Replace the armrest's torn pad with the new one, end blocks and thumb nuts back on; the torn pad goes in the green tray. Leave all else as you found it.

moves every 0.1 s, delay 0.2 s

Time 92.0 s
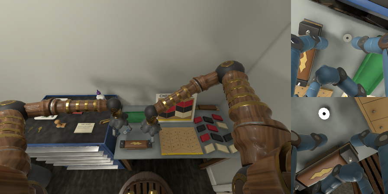C547 R506687330500600501517501402069t500455679i542500679m500544679r526500614e594565349 L453682338500600500414500550070t500545679i542500679m500455679r526500614e356589310

R501516481500507500500 L501516463499548499500
R500520490500505500500 L501521469500544499500
R500521495500503500500 L501526479500535500500
R501520497 L500527489500523500500
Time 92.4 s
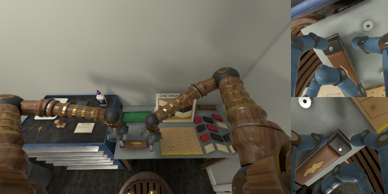C547 R506692320500600500504500400069t500455679i542500679m500544679r526500614e594573349 L453688322501600500470500595070t500545679i542500679m500455679r526500614e355582313

R501517498 L500525496500510500500
R501512499 L500520498
R501509499 L501514498
R500505499 L501507499
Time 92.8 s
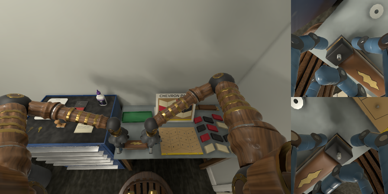C547 R506700319500600500502500400069t500455679i542500679m500544679r526500614e592581348 L453699318500600500499500600070t500545679i542500679m500455679r526500614e359584315

R500502499
L501500499
hold
R501499499500501500500
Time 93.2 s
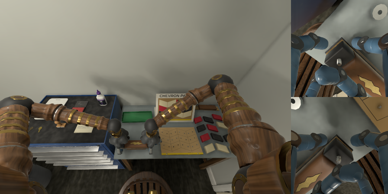C547 R506703319500600500502500400069t500455679i542500679m500544679r526500614e592583348 L453702318500600500498500600070t500545679i542500679m500455679r526500614e359587315

hold
R500499499500500500500
Lt500488500m500509501
hold
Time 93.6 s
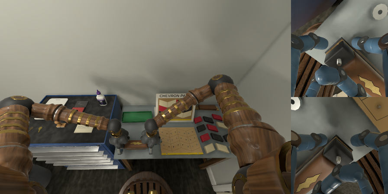C547 R506702319500600500501500400069t500455679i542500679m500544679r526500614e592583348 L453703318500600500498500600070t500545679i542500679m500455679r526500614e359587315

Lm500510500
Lt500497500m500507499
Lt500497500
Lt500495500m500506499
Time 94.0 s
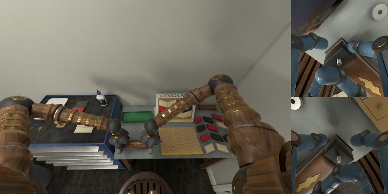C547 R506702319500600500502500400069t500455679i542500679m500544679r526500614e592583348 L453702318500600500498500600050t500534679i542500679m500464680r526500614e359587315

Lt500494499m500509498
Lt500493498m500511497
Lt500492496m500513495
Lt500492495m499514494
Lt500492494m499515494
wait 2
Rt500512500m500491501
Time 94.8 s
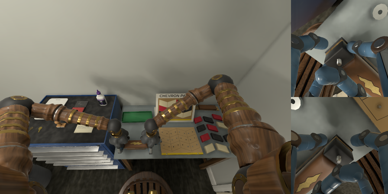C547 R506702319500600500502500400069t500455679i542500679m500544679r526500614e592583348 L453702318500600500498500600047t500533679i542500679m500466680r526500614e359587315

hold
Rm500490500
Rt500504500m500494499
Rt500505499
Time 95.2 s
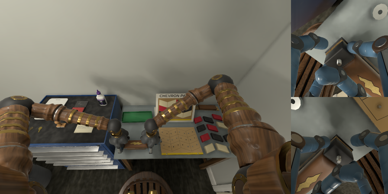C547 R506702319500600500502500400052t500466679i542500679m500537680r526500614e592583348 L453702318500600500498500600047t500533678i542500679m499467680r526500614e359587315

Rt500506498m499495499
Rt500507497m499492498
Rt500508496m499490497
Rt500509495m500488496
Rt500509494m500487495
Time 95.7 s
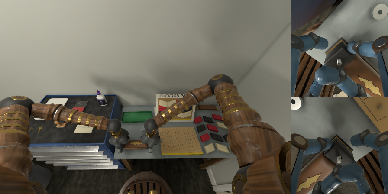C547 R506702319500600500502500400048t500467680i542500679m500535680r526500614e592583348 L453702318500600500498500600047t500533678i542500679m499467680r526500614e359587315

Rt500510494m500485494
hold
R501498499 L500497499
R501490499 L500488499
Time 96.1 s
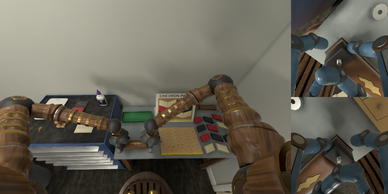C547 R506702319500600500502500400047t500467678i542500679m500533680r526500614e592583348 L453702318500600500498500600047t500533678i542500679m499467680r526500614e359587315

R501481499 L500477499
R501478499500501500500 L501472499
R501478500500503500500 L501470499
R502480505500509500500 L500463500
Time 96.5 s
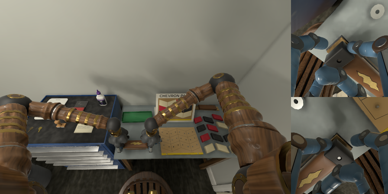C547 R506697319500600500501500400047t500467678i542500679m500534680r526500614e594579348 L453696318500600500498500600047t500533678i542500679m499467680r526500614e358581315

R504483511500516500500 L499455500
R507488521500525500500t500501502m501498498 L495451502
R509494529500532500500t500501503m501497498 L487453505
R510504532500535500500t500503503m501495497e520511490 L474462509
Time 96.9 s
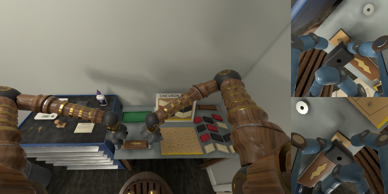C547 R506690321500600500488500401047t500467678i542500679m500534680r526500614e597576347 L453681319500600500498500600047t500533678i542500679m499467680r526500614e356572315

R510514532500536500500t500505500m500493497e516517490 L462473514
R507524523500535500500t500507497m500492497 L454485517
R504532513501533500500t500509493m499491497 L451495518499500500500
R502534505501528499500 L452503518
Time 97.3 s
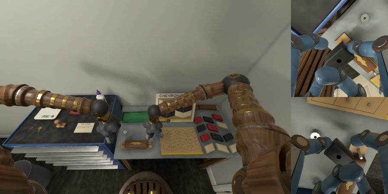C547 R511692337500600499434499425048t500466682i542500679m501533679r526500614e607584341 L439663324500600500498500600047t500533678i542500679m499467680r526500614e344551299

R501532501501521500500 L456508516e485494472
R501527499501514500500t500501500m500496500 L471516511e492505486
R501521499501508500500t500501500m500494499 L487522504e498515499
R501514499m501492498 L497519500e501514505
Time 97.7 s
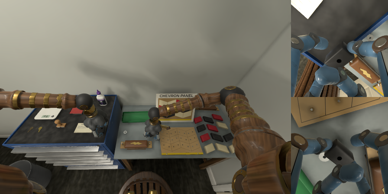C547 R512706339500600499412500453047t500468679i542500679m500535679r526500614e608596338 L421665331501600499498501600047t500533678i542500679m499467680r526500614e338549288

R501508499501501500500t500504498m501490496 L501512499
R501504499t500506497m501490495 L502505499
Rt500509496
hold
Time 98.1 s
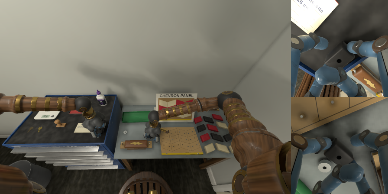C547 R512713339501600500408500461047t500466679i542500679m500533680r526500614e607601336 L417673332501600499498501600047t500533678i542500679m499467680r526500614e337554287

hold
Lt500512500m500490500
Lt500515499m500492499
Lt500514498m500492499
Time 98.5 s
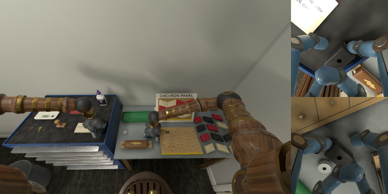C547 R512713340501600500408501460047t500467679i542500679m501533679r526500614e607601337 L417673332500600499498501600047t500534678i542500679m499467679r526500614e337554287

Lt500507500m500491500
Lt500499502m501495501
Lt500496503
Lt500496501m501500500
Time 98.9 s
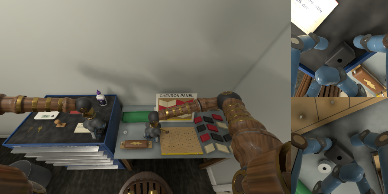C547 R512713340501600500408501460047t500467679i542500679m501533679r526500614e607601337 L417673332500600499498501600074t500549677i542500679m499456679r526500614e337554287

hold
hold
Rt500486500m500510500
Rt500487498m500508499
Rt500489496m500508499
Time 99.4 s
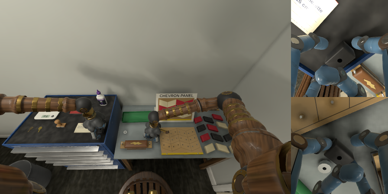C547 R512713340501600500408501460048t500466679i542500679m501534679r526500614e607601337 L417673332500600499498501600070t500545679i542500679m500456679r526500614e337554287

Rt500493500m500508500
Rt500499502m499505501
Rt500502503m499502501
hold
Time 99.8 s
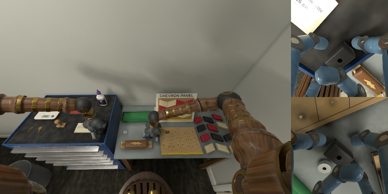C547 R512713340501600500408501460073t500452677i542500679m501544678r526500614e607601337 L417673332500600499498501600069t500545678i542500679m500456679r526500614e337554287

hold
Rt500501500
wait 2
R501491499 L501491499
R501483499 L501483499
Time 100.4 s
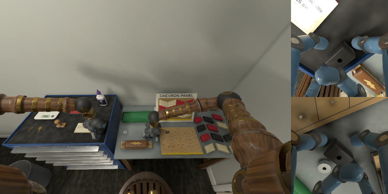C547 R512713340501600500408501460070t500455679i542500679m500545679r526500614e607601337 L417673332500600499498501600069t500545678i542500679m500456679r526500614e337554287

R501477498 L501477499
R501477498e503485504 L501476499
R501485499 L501485499
L501495499
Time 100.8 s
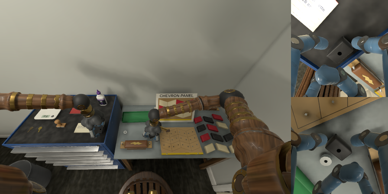C547 R512705339500600500408500460070t500455679i542500679m500545679r526500614e609598337 L417665332500600500498500600069t500545678i542500679m500456679r526500614e337549286

R500499500
hold
hold
hold
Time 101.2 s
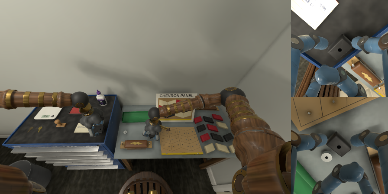C547 R512703340500600500408501460070t500455679i542500679m500545679r526500614e609595338 L417663333500600499498501600069t500545678i542500679m500456679r526500614e337546285

R506498503 L518498495500486500500t500503500i505500500m500497500r465500548
R512495508 L534497492500472500500t500508500i511500500m500491500r425500564
R514495510 L540498491500467501500t500513500i515500500m500486500r422500552e514516531
R513495509 L539500491500466501500t500513500i515500500m500486500r449500521e515518531
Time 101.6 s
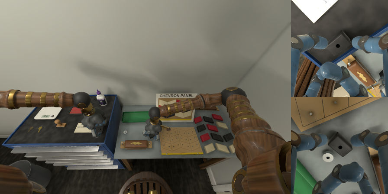C547 R514702342501600500408501460070t500455679i542500679m500545679r526500614e611594337 L424663331501600499477501597076t500548679i547500679m500452679r497500658e339550290

R512495508 L539502491500466500500t500509500r472500505e516523530
R511495508 L537505491500465500500e518526530
R511495509 L536508491500465500500
R510496507 L536511491500465500500
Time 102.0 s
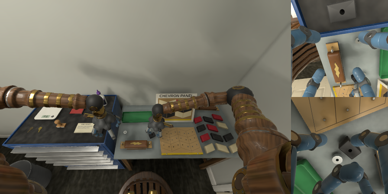C547 R518701345500600500408500460070t500455679i542500679m500545679r526500614e614592336 L439664328500600500436501577102t500561679i561500679m500439679r443500679e343556299

R506497503 L536513491500465500500
L536516491500464500500
L535519492500463500500
L535523491500462500500
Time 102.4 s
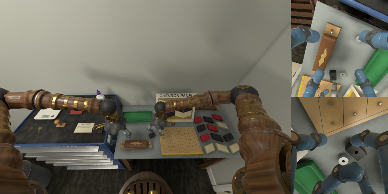C547 R521699348500600500408500460070t500455679i542500679m500545679r526500614e617589335 L454669324500600500405500532104t500562679i562500679m500438679r439500679e353571311

L535527491500461500500e529549513
L535532492501459500500e529552508
L532536492501459500500
L525537493500461500500
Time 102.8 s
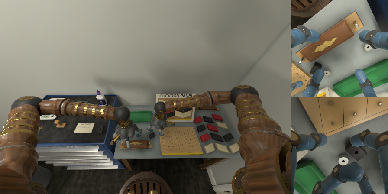C547 R521699348500600500408500460070t500455679i542500679m500545679r526500614e617589335 L470680321500600499404500473104t500562679i562500679m500438679r438500679e365592319

L516535495501469499500
L506531497501484499500
L501524498
L499516499
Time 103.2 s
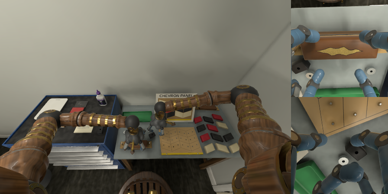C547 R521699347500600500408500460070t500455679i542500679m500545679r526500614e616589335 L479696319500600499430499428104t500562679i562500679m500438679r438500679e376615317

L499509499e500500500
L500504499
hold
hold
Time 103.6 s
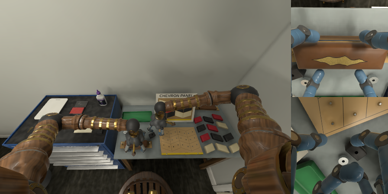C547 R521699348500600500408500460070t500455679i542500679m500545679r526500614e617589335 L479703319500600499431500428104t500562679i562500679m500438679r438500679e376619315

hold
hold
L499499500
R499499500
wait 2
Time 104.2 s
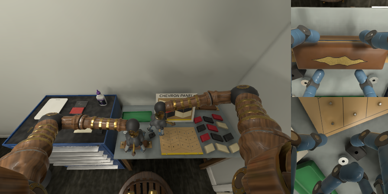C547 R521699348500600500408500460070t500455679i542500679m500545679r526500614e617589335 L479703319501600499431500428104t500562679i562500679m500438679r438500679e376618315

Rt500502500i501500500m500498500r493500516 Lt500499500i499500500m500502500r502500500
Rt500497500i506500500m500504500r449500558 Lt500493500i493500500m500507500r508500500
Rt500490500i512500500m500510500r430500559 Lt500488500i488500500m500512500r512500500
Rt500485500i516500500m500515500r435500540 Lt500488500i488500500m500512500r512500500
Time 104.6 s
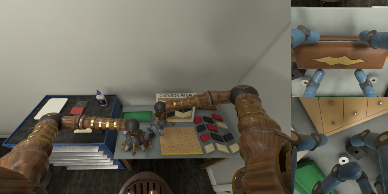C547 R521699348500600500408500460068t500456679i543500679m500544679r522500624e616589335 L479703319501600499431500428102t500561679i561500679m500439679r439500679e376618315

Rt500483500i518500500m500517500r448500514 Lt500488500i488500500m500512500r513500500
Rt500483500i518500500m500518500r465500505 Lt500488500i488500500m500512500r513500500
Rt500488500i513500500m500513500r477500501 Lt500499499i499500499m500502499r502500499
Lt500497498i496499498m501505497r506502497
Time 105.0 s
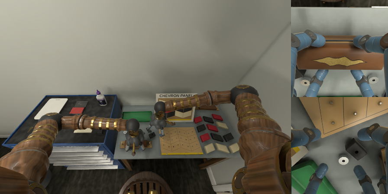C547 R521699348500600500408500460104t500437679i561500679m500561679r445500679e616589335 L479703319501600499431500428076t500548679i549500679m500452679r452499680e376618315

Lt500494497i492498496m502510496r510503495
Lt500492497i489498496m502511496r512503495
R501499499m500501500 Li490497497r511503496
R517497502500504500500 L500493499
R537494505501508500500 L500485499t500492498
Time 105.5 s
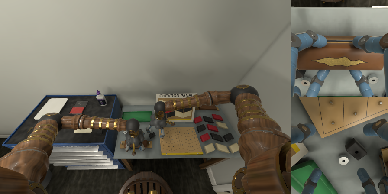C547 R521699348500600500408500460123t500429679i571500679m500571679r428500679e617589335 L479703319501600499431500428073t500547678i547501678m499455678r454499678e376618315

R549492507502510501500e539486473 L500482499
R551492507502511501500e538485471 L500481499
R551492508502512500500e536485470 L500482500m503509498r511505497
R551492508502512500500 L500482501
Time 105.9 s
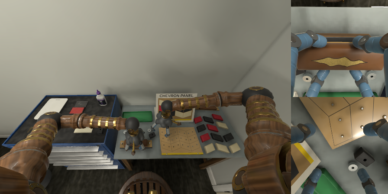C547 R535697350500600502405500470123t500429679i571500679m500571679r428500679e628585327 L479698319501600499431500428073t500547678i547501678m499455678r454499678e376617315

R551492508501511500500 L499482504
R550492508501511500500 L499483509
R550491508502511500500e524486469 L499488515i491496497m505509497r511506496
R550491508502511500500e522486469 L498494522
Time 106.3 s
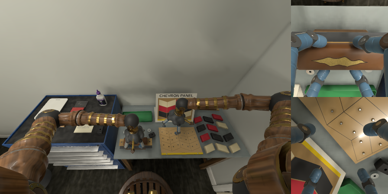C547 R557693354500600504401500487123t500429679i571500679m500571679r428500679e644579312 L479690320501600499431500428073t500547679i547501678m499455678r454499679e375614317

R550492507502511500500e520487469 L498500527
R550492508502511500500 L498503531500499500500
R550491508502511500500 L497505532
R550491508502512500500 L497507532i491495498r510507497e504494506
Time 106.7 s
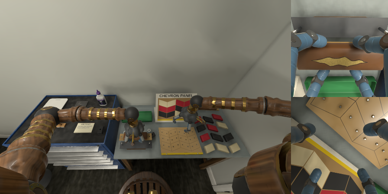C547 R580690358500600507400500504123t500429679i571500679m500571679r428500679e654573297 L479687329500600499431500428073t500547679i547501678m499455678r454499678e375610319

R549492509502512501500 L497508532
R549493510502511501500e509495477 L497507532
R549495513502512500500e506496484 L498507532
R548497517502512500500e504499489 L498508532501499500500m506509497
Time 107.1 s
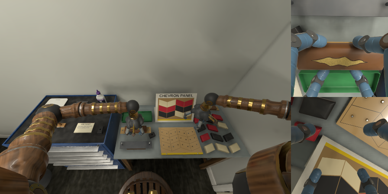C547 R603687362500600509403498522123t500429679i571500679m500571679r428500679e661569283 L478691344500600499431499427073t500547679i547501678m499455678r454499678e377608322

R546500521502512501500e502507493 L498508532
R544501524503513501500e500510498 L498507532
R541505527503513501500e497514507 L497508531i490494497
R538507531503513501500e495515512 L497508531
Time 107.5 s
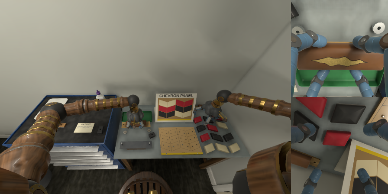C547 R624686370500599512408495539123t500429679i571500679m500571679r428500679e663569277 L477695359500600499432499427073t500547679i547501678m499455678r454499678e380608324

R535510535503513501500e492517519 L497507532
R531513537503512501500 L498507531
R527514539503512501500 L498506529
R524516540503512501500 L498506527501499500500
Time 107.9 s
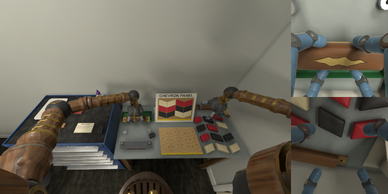C547 R642689384500599515418491557123t500429679i571500679m500571679r428500679e661575281 L476698374500600499432499427073t500547679i547501678m499455678r454499678e385607327

R520516536502510500500e480521534 L498504517t500492497m507509497e511498505
R514513530502508500500e480517532 L499500505
R507506518502505499500 L499498499
R501501505
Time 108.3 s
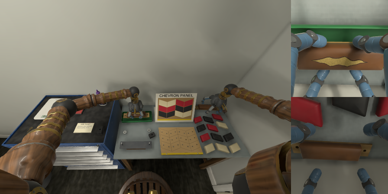C547 R654697401500599517430488570123t500429679i571500679m500571679r428500679e654585292 L476701385500600498433499426073t500547679i547501678m499455678r454499678e390608329

hold
hold
hold
Li490493497
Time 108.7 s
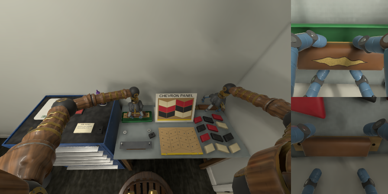C547 R656699406501598519433487573123t500429679i571500679m500571679r428500679e652587297 L476701385500600499433499426073t500547678i547501678m499455678r454499678e390607330

R498499500
R498498500
R498498500
hold
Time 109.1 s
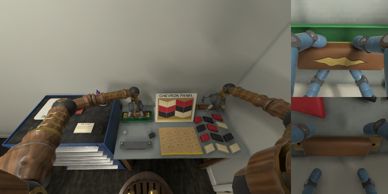C547 R656699406501598519433487573123t500429679i571500679m500571679r428500679e651587297 L476701385500600499433499426073t500547678i547501678m499455678r454499678e390607330

hold
R503506506 L500508499
R507515512 L500516499
R504522508 L500518499
